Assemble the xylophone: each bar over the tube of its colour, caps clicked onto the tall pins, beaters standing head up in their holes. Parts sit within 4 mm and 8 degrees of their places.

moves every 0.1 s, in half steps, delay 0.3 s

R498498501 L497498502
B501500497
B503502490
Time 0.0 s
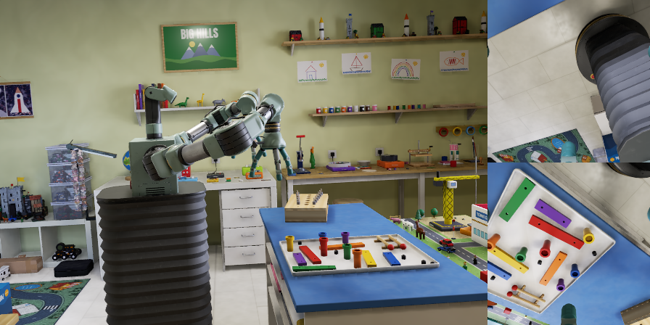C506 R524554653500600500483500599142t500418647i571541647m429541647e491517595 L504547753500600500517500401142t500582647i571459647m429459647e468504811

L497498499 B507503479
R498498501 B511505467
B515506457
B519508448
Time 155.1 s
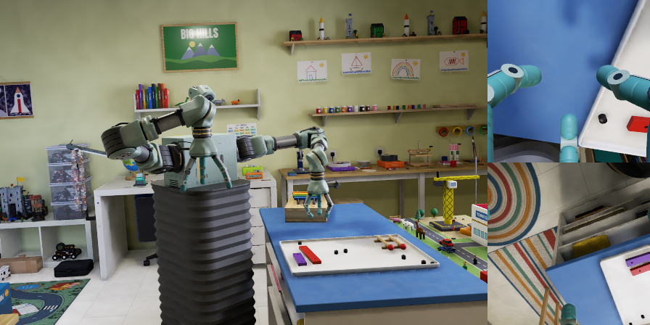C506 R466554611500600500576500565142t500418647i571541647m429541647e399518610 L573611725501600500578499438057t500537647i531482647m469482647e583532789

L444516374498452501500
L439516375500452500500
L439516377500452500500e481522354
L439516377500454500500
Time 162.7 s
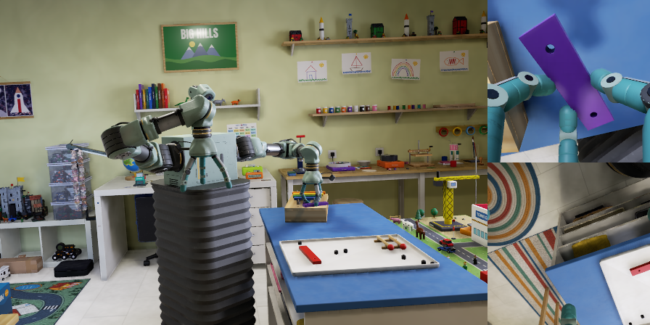C506 R466554612500600500576500565142t500418647i571541647m429541647e400518610 L574606777500600499518499402033t500530646i518489645m481488645e544552844

L485480638500538500500e386468546
L486484635500528500500e395468535
L488492617502520499500e416472523
L491508586e440490514
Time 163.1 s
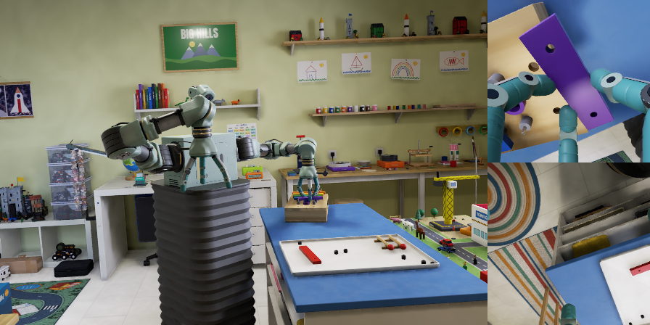C506 R466554612500600500576500565142t500418647i571541647m429541647e400518610 L572603800500600499492499400033t500530646i518489645m481488645e523549854

L493516551
L496512522
hold
hold
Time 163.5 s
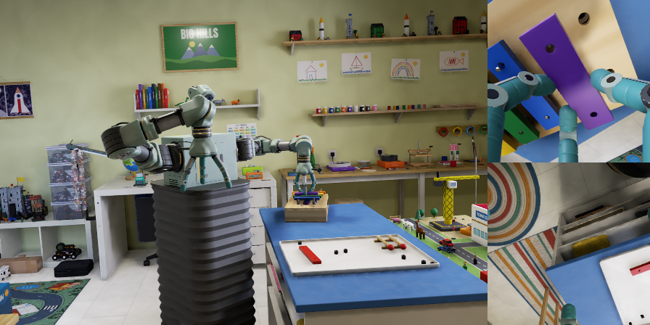C506 R466554612500600500576500565142t500418647i571541647m429541647e400517610 L570602818500600500481500402033t500530646i518489645m481488645e511546858

hold
hold
hold
L496498501
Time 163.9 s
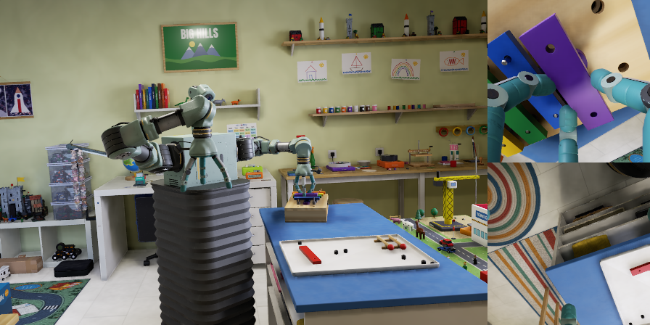C506 R466554612500600500576500565142t500418647i571541647m429541647e400517610 L570604820501600500481500402033t500530646i518489645m481488645e511546858

L494498499
hold
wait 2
L501500502498500504500
L505504504496498505500
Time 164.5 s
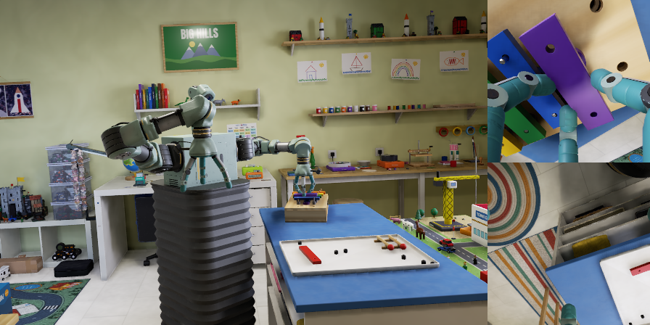C506 R466554612500600500576500565142t500418647i571541647m429541647e400517610 L570604820501600500481500402033t500530646i518489645m481488645e510546858

L505512504
L501520502
L498524501
L497524499
L498520501
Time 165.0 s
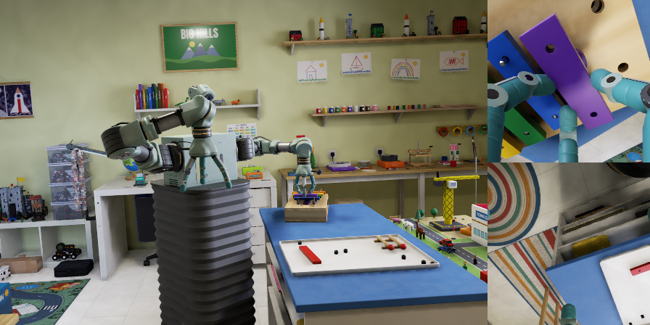C506 R466554612500600500576500565142t500418647i571541647m429541647e400517610 L571605820498600498482498402033t500530646i518489645m481488645e512547858

L497518499
hold
hold
hold
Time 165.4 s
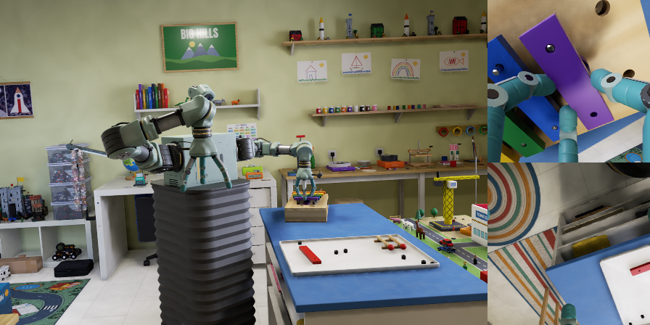C506 R466554612500600500576500565142t500418647i571541647m429541647e400517610 L571609820498600498482498402033t500530646i518489645m481488645e512549857

hold
Lt500493498i501503500m499503500
Lt500499500i499500500m501500500
Lt500502500i501499500m499499500
Lt500503500i503499500m497499500
Lt500504500i505499500m495499500
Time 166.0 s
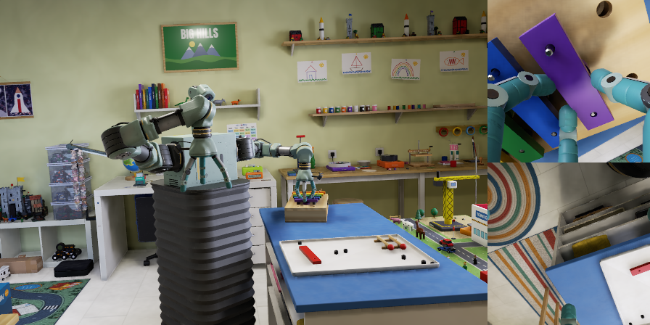C506 R466554612500600500576500565142t500418647i571541647m429541647e400517610 L571611820498600498482498402034t500531647i518488645m481488645e511549857

Lt500504500i509496501m491497501
Lt500502500i508496501m492497501
Lt500499500i507497501m494497501
hold
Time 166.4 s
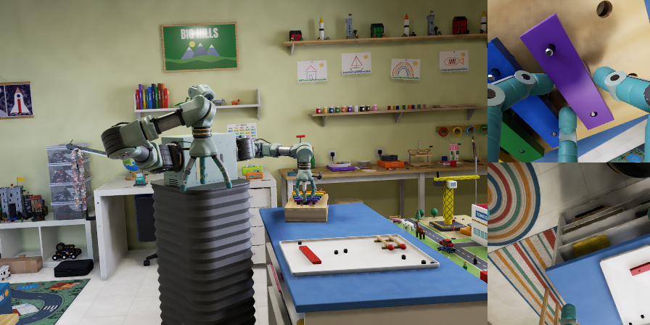C506 R466554612500600500576500565142t500418647i571541647m429541647e400517610 L571611820498600498482498402043t500535647i522486645m477486645e511549857

Li504499501m498499501
L497486499
L497464499i502498501e504488499
L499446477t500505500i505496500m495497500e518482498
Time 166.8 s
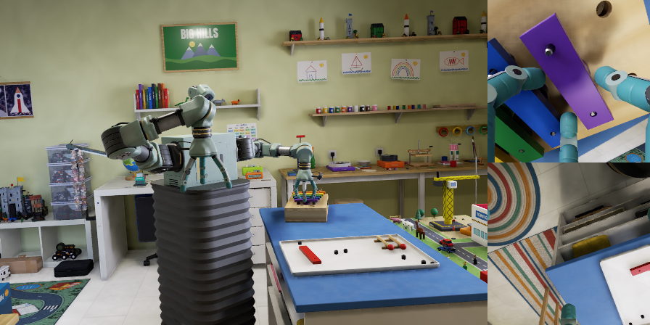C506 R466554612500600500576500565142t500418647i571541647m429541647e400517610 L571611820498600498482498402052t500534647i529484646m471483646e511549857

L501440441500496500500i504497500e547484490
L503454401501488502500e574496484
L503476377501476502500e596518471
L502494368500466500500
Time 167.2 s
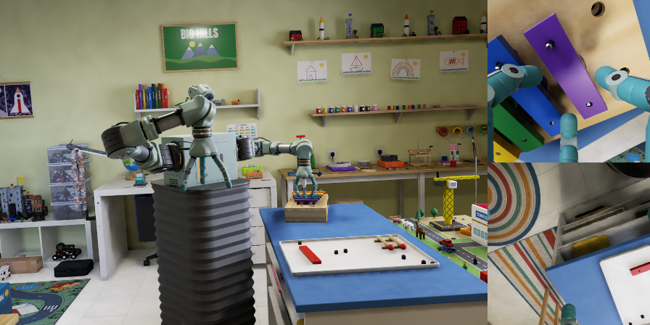C506 R466554612500600500576500565142t500418647i571541647m429541647e400517610 L571604817498600498482498402060t500538647i533481647m468481647e514547857

L503508372499458498500
L502514378499452498500
L502514382500450500500
L501512384500450500500e609512436
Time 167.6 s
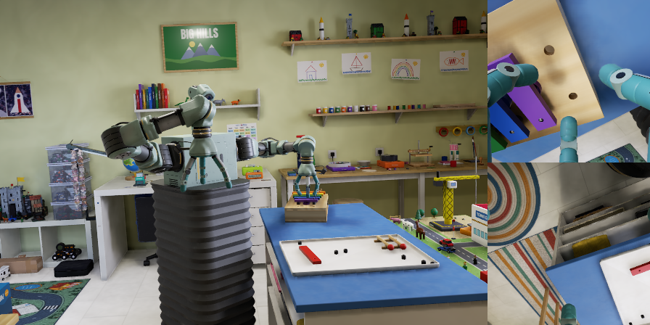C506 R467554611500600500576500565142t500418647i571541647m429541647e400517610 L572602796498600499498499400063t500539647i534480647m466480647e529550852

L501512384500450500500e609502429
L500514382499450498500e605490424
L498512383499450498500
L496514384499450498500
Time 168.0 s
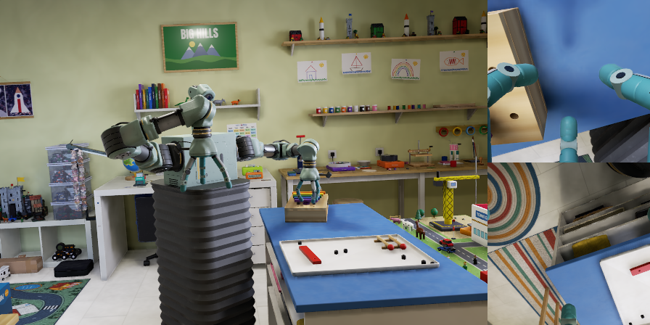C506 R466555612500600500576500565142t500418647i571541647m429541647e400518610 L572605776499600499526499404063t500539647i534480647m466480647e547552842

L495514385500450500500
L491514383500450500500
L486514384498448501500e587436376
L485516385498448501500
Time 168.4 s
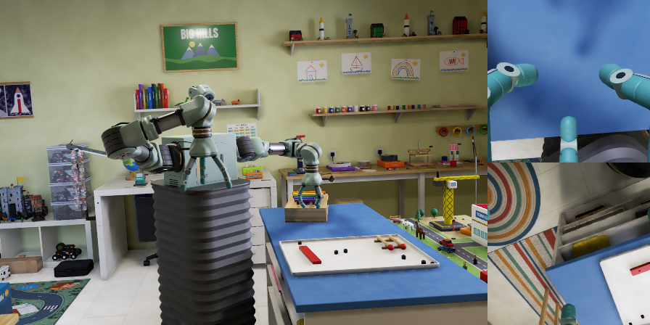C506 R466554612500600500576500565142t500418647i571541647m429541647e400517610 L572608754500600499555500417063t500539647i534480647m466480647e564545827

L482516384497448499500
L482514384499450498500
L479514384500450500500
L476516386500450500500
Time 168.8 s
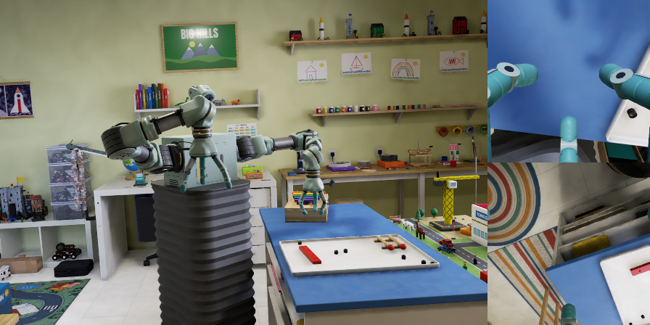C506 R466554611500600500576500565142t500418647i571541647m429541647e400518610 L570610737500600499575500433063t500539647i534480647m466480647e578535806

L473516385498450501500
L471516387500450500500
L470514388498450501500
L468516389500450500500
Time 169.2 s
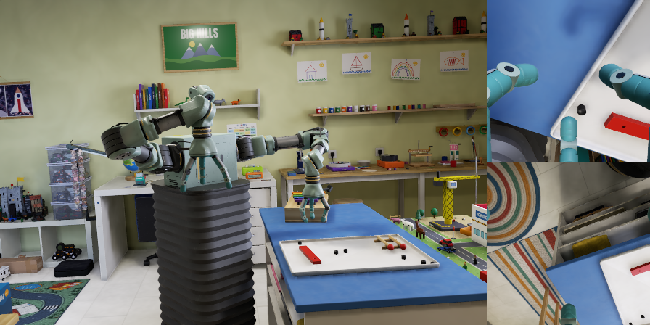C506 R466554611500600500576500565142t500418647i571541647m429541647e399517610 L567614718500600500590500457063t500539647i534480647m466480647e584533782

L468516389499450498500
L466516385500452500500e490520374
L465516381500452500500e482524374
L463518378498458501500e473524371
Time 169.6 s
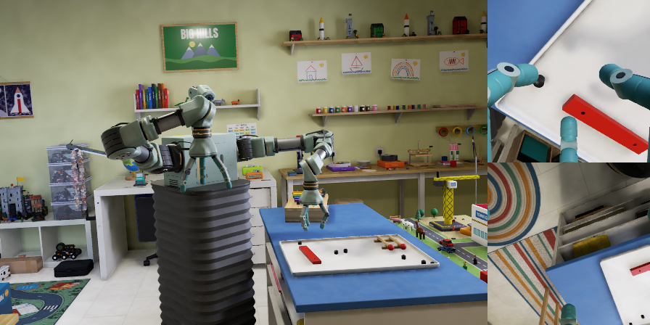C506 R466554611500600500576500565142t500418647i571541647m429541647e399517610 L562617699500600500599500485063t500539647i534480647m466480647e586537761

L464522375499466498500
L466526390497476499500
L475532420
L486528454
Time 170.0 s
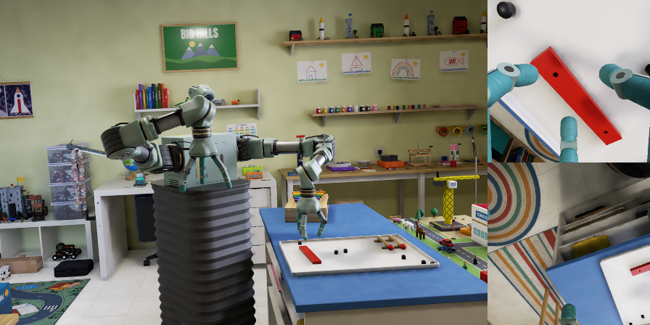C506 R466554611500600500576500565142t500418647i571541647m429541647e399517610 L556620678500600500600500510063t500539647i534480647m466480647e582540740

L493518483
L498506497
L499500503500500500500
hold
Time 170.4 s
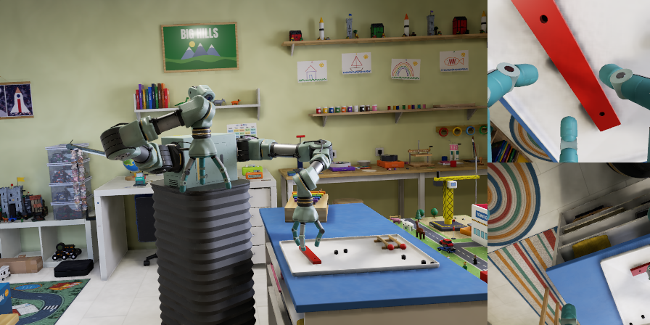C506 R466555611500600500576500565142t500418647i571541647m429541647e399517610 L552625667500600500599500516063t500539647i534480647m466480647e577545730

hold
L501514502
L501528502
L501538504
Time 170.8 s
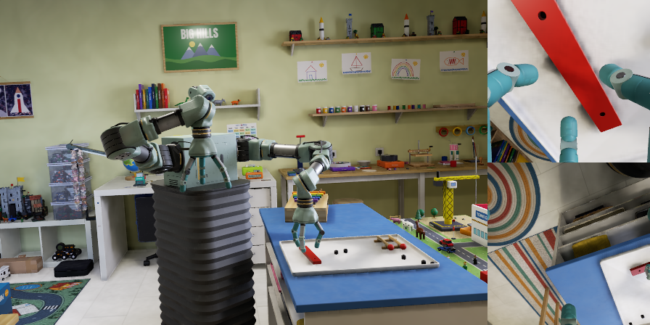C506 R466554611500600500576500565142t500418647i571541647m429541647e399517610 L552625667500600500599500516063t500539647i534480647m466480647e577545729

L499534503
L499522503
hold
hold
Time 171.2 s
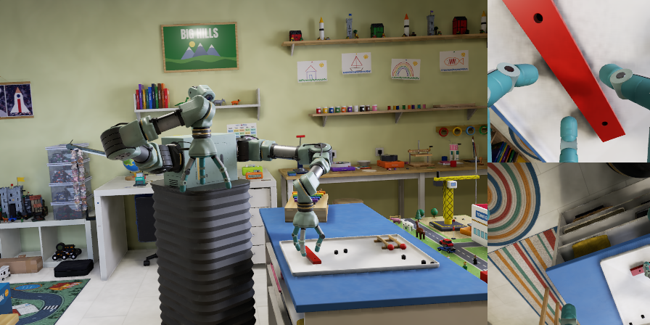C506 R466554611500600500576500565142t500418647i571541647m429541647e399517610 L552631667500600500599500516063t500539647i534480647m466480647e577548729

Lt500495500i496502500m504502500
Lt500487500i490506500m510506500
Li490506500m510506500
Lt500497499i497502499m503502499
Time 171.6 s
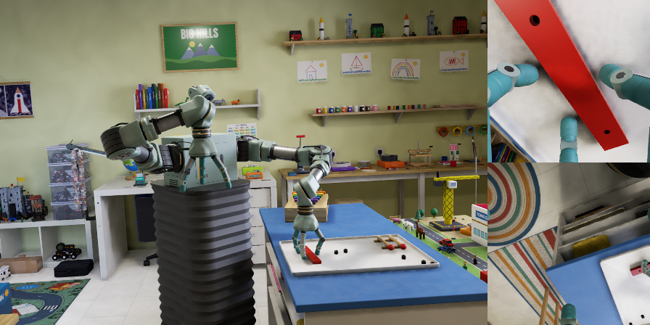C506 R466554611500600500576500565142t500418647i571541647m429541647e399517610 L552632667500600500599500516062t500539647i533480647m466481647e577549729

Lt500494497i492505497m508505497
Lt500490496i488507495m512507495
Lt500488496i487508495m513508495
Li491507497m509507497
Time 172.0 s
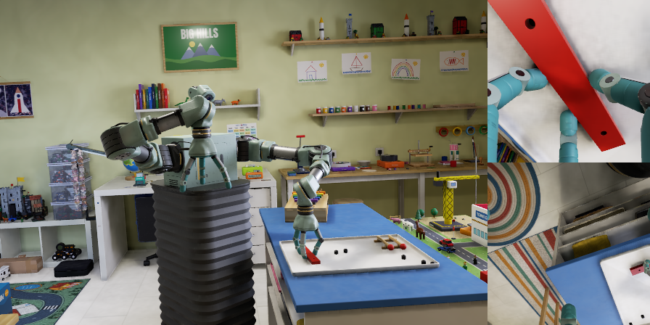C506 R466554611500600500576500565142t500418647i571541647m429541647e399517610 L552632667500600500599500516044t500530646i525485646m474485646e577549729

Lt500488496i495508498m505507498
Li495507497m506507497
hold
hold
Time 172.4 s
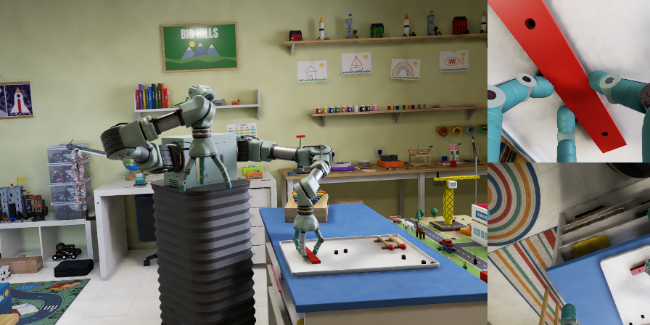C506 R466554611500600500576500565142t500418647i571541647m429541647e399517610 L552632667500600500599500516033t500529646i517486644m482487644e577549729

hold
hold
L502498503
hold
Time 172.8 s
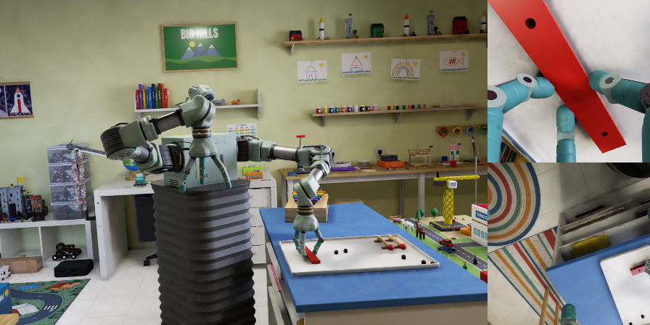C506 R466554611500600500576500565142t500418647i571541647m429541647e399517610 L552632667500600500599500516032t500529646i516487644m484487644e577549729

hold
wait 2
L499474506
L503454515
L512442550500498500500
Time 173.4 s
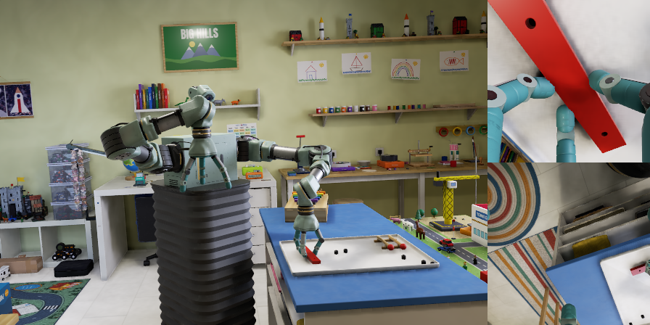C506 R466554611500600500576500565142t500418647i571541647m429541647e399517610 L553632667500600500599500516032t500529646i516487644m484487644e577549729

L522448589500496500500
L530458622500490500500
L534466636500486500500
L535472641500482500500
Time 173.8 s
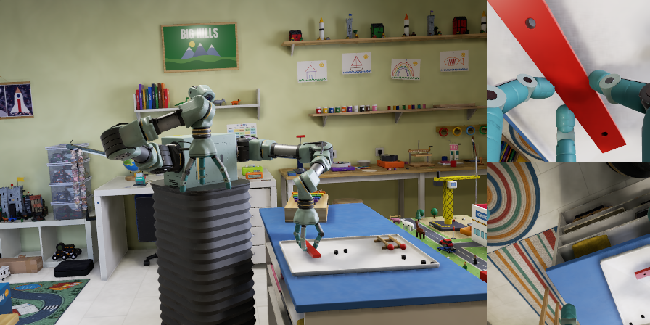C506 R466555611500600500576500565142t500418647i571541647m429541647e399517610 L554625673500600500599500516031t500529646i516487644m484487644e580544736

L535476641500478500500
L533476642500474500500
Re504500499 L534476639500472500500e498484646
L532476640501472502500
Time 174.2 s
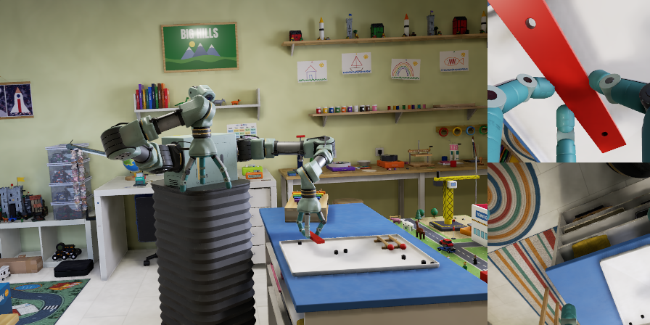C506 R466554612500600500576500565142t500418647i571541647m429541647e399517610 L560620696500600500597500525031t500529646i516487644m484487644e585541759

L532476640503474501500i496507498m503507498
L532476640503474501500
L532476640502472499500
L529476640500472500500
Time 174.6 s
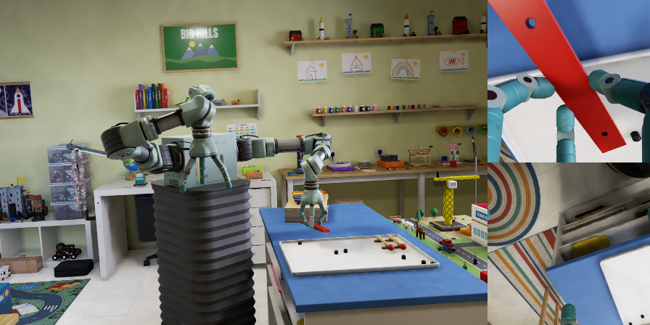C506 R466554612500600500576500565142t500418647i571541647m429541647e399517610 L566617719500600499591501541031t500529646i516487644m484487644e584539785

L528476641500472500500
L525476640500472500500
L525476640502472499500
L523476641502472499500
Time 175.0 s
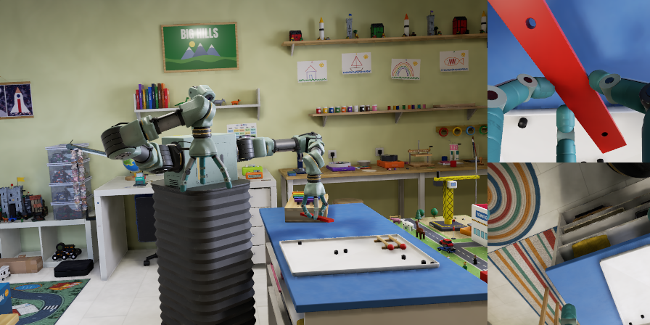C506 R466554612500600500576500565142t500418647i571541647m429541647e399517610 L572613742500600499584501555032t500529646i516487644m484487644e575540812

L520476641502472499500e394530608
L519474642502472499500e393528595
L516474641502474499500m504506497e394522582
L514474642501474502500e397512570
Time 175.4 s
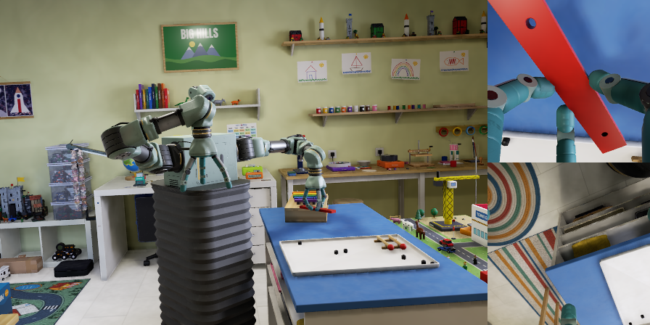C506 R466554612500600500576500565142t500418647i571541647m429541647e399517610 L577609766500600499574500567032t500529646i516487644m484487644e558544834

L512476642501472502500
L510474643500472500500
L509474641502472499500
L507474643502472499500
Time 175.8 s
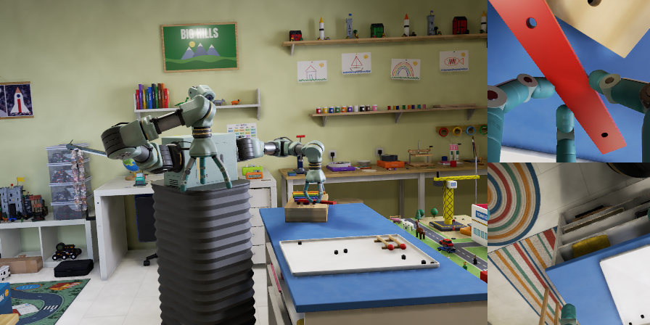C506 R466554612500600500576500565142t500418647i571541647m429541647e400518610 L580605792499600499561501579031t500529646i516487644m484487643e539548847

L504474642502472499500e429484527
L503474643502472499500e435484522
L503474643502472499500e442484518
L500476643502474499500e451478514
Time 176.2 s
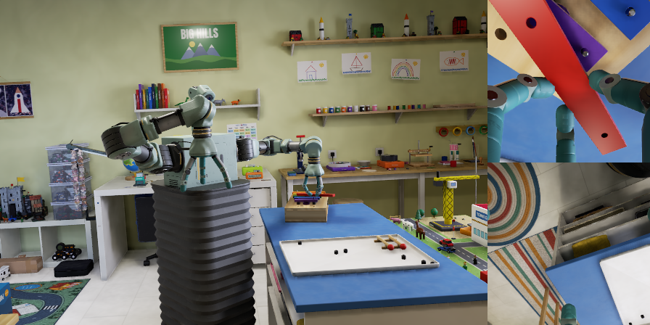C506 R466554612500600500576500565142t500418647i571541647m429541647e400517610 L582602813500600499549501587031t500529646i516487644m484487643e525545854

L500474643502474499500e459476511
L500474643502474499500e474478508
L500474643500474500500i495507497m503507498
L500478643500478500500
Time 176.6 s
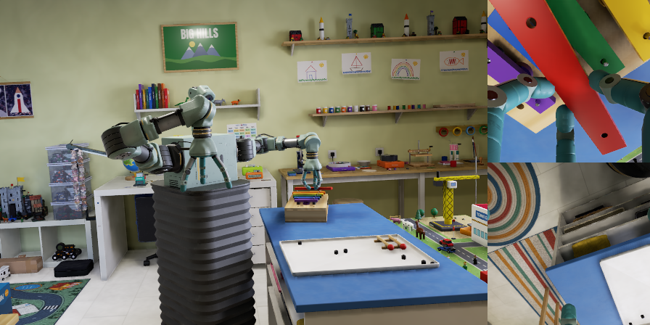C506 R466554612500600500576500565142t500418647i571541647m429541647e400517610 L583598837500600499535500594031t500529646i516487644m484487643e515542857

L500486643502484499500
L498506636503490501500
L499526624503494501500
L499546588e524526496
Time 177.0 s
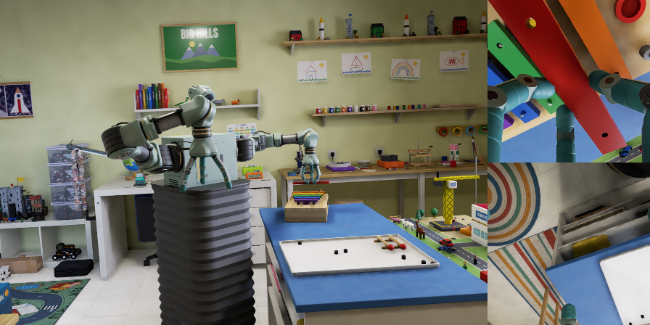C506 R466554612500600500576500565142t500418647i571541647m429541647e400517610 L583595861500600499522501598031t500529646i516487644m484487643e513538858

L499552549
L498540518
hold
hold
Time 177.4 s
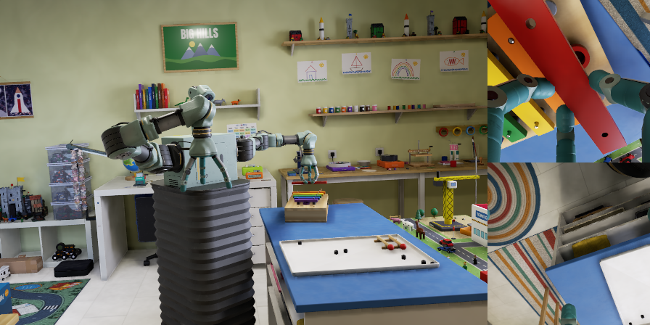C506 R467554612500600500576500565142t500418647i571541647m429541647e400518610 L584601877499600499519501598031t500529646i516487644m484487643e517541857

hold
hold
hold
hold
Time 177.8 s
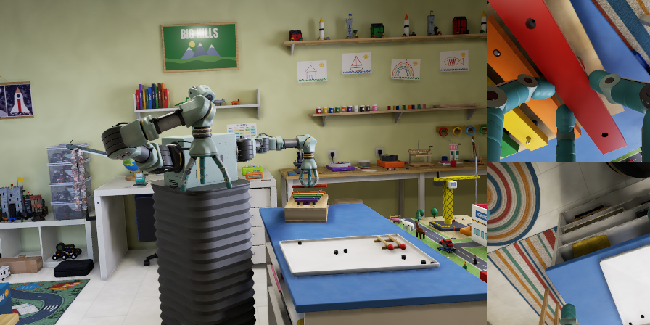C506 R466554612500600500576500565142t500418647i571541647m429541647e400518610 L584604878500600500519500598031t500529646i516487644m484487643e517542857

hold
hold
L496496498
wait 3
L498500497504500499500
L497504495509500499500
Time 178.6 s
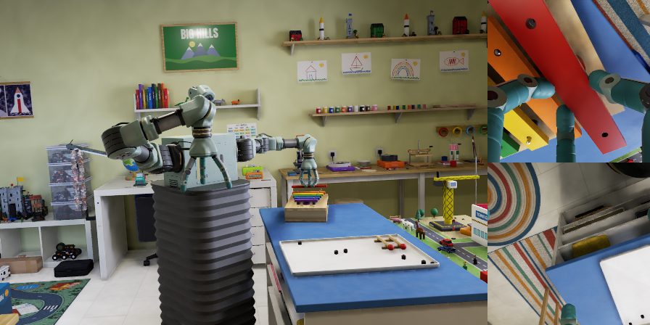C506 R466554612500600500576500565142t500418647i571541647m429541647e400518610 L584604878500600500519500598031t500529646i516487644m484487643e517542857

L497512495510500500500
L496520498
L497524499
L497526499
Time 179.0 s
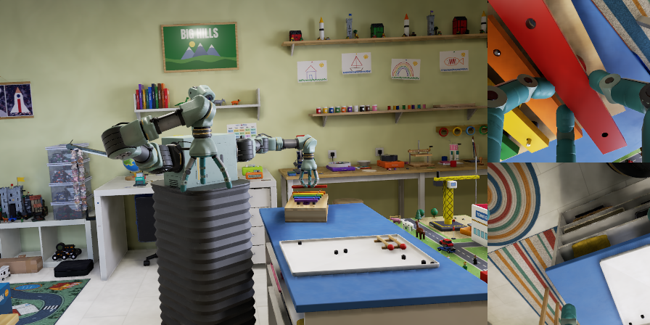C506 R466554612500600500576500565142t500418647i571541647m429541647e400518610 L584605877500600504520496598031t500529646i516487644m484487643e516543857

L498520501
L497516499
L497508499
hold
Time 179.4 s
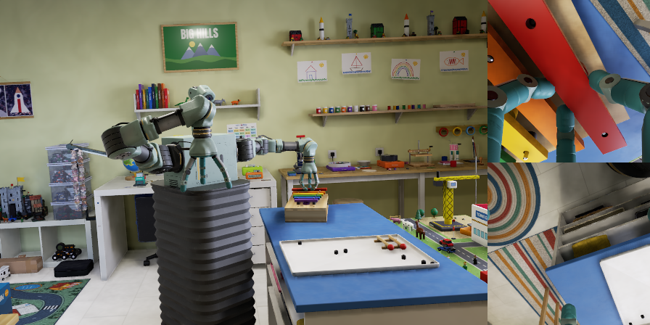C506 R466554612500600500576500565142t500418647i571541647m429541647e400518610 L584610877499600505519495598031t500529646i516487644m484487643e516545857

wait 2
L497498502t500491497i497505498m503505498
Lt500497499i499502499m501502499
Lt500501500i501500500m499500500
Lt500502500i502499500m498499500
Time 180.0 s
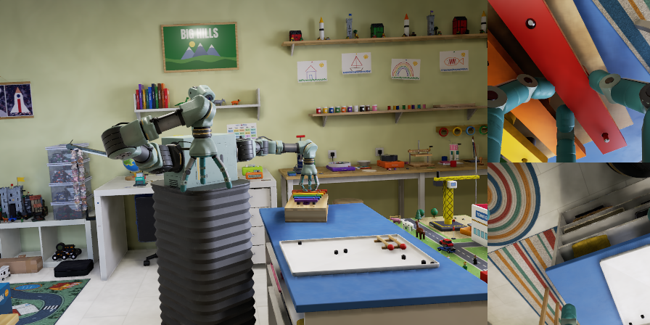C506 R466554612500600500576500565142t500418647i571541647m429541647e400518610 L584611877499600505519495598031t500529646i516487644m484487643e516546857

Lt500503500i503499500m497498500
Lt500504499i504498500m496498500
Lt500504500i510497502m491497502
Lt500502500i510498502m491498502
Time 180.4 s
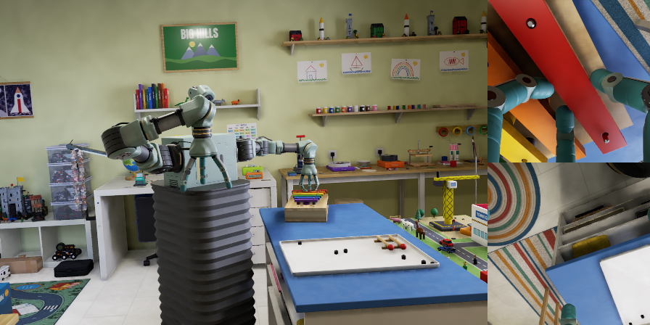C506 R466554612500600500576500565142t500418647i571541647m429541647e400518610 L584611877499600505519495598036t500531646i517485644m483485643e516546857

L498492501m492499503
L497474499i505499501
L498452497t500497500i498502501m501502501
L496426473t500489501i491506501m509506501e495464503
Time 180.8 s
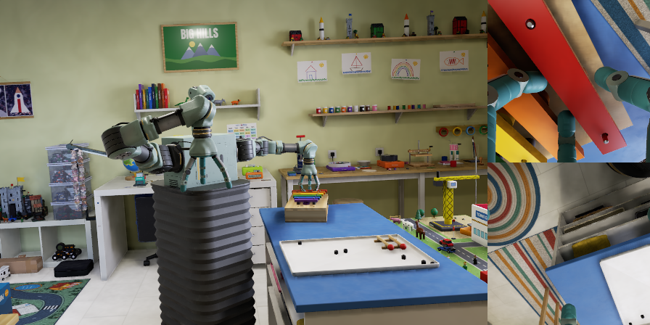C506 R466554612500600500576500565142t500418647i571541647m429541647e400518610 L584611877499600505519495598049t500535646i527483646m474483645e516546857

L496416445m510506500
L496430409t500490500i496503500m504503500
L496456384i496503500m504503500
L497486367t500496498i495503498m505503498
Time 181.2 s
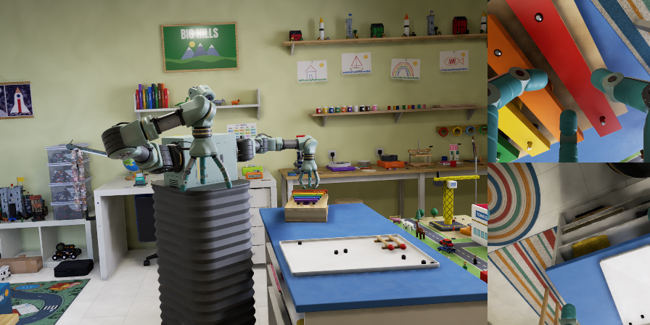C506 R466554612500600500576500565142t500418647i571541647m429541647e400517610 L584601874499600505519495598036t500526647i522487647m478487647e515541857

L496504362t500499500i498501500m502501500
L498514361497502499500t500496499i496502498m505503498e518528495
L498516361t500502501i501499501m499500501e527530494
L497516360t500501501e535534491
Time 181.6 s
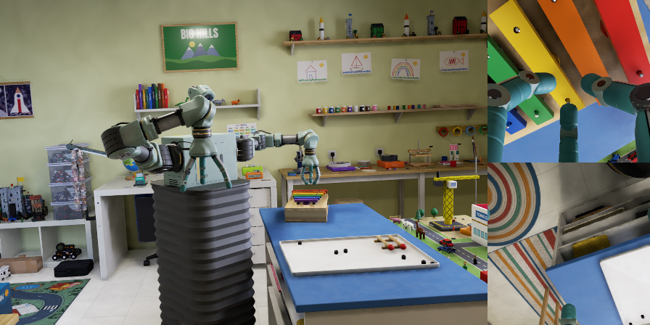C506 R466554612500600500576500565142t500418647i571541647m429541647e400517610 L583597851499600506519495598025t500521646i518490646m483490646e514539857

L495516361497502499500i501499501m498499501e550528485
L495514361m499499500e560526481
L496516362e566530477
L498516361497502499500
